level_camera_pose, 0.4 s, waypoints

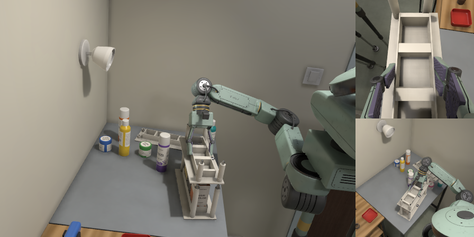R 155 608 1014, 6 82 -57, -99 0 -11, 67. Base. Camera 800, 5 43 90, 99 -11 0
R539652504506582443401500489067 B500500500

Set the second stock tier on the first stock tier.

R539657504506582443401500489058
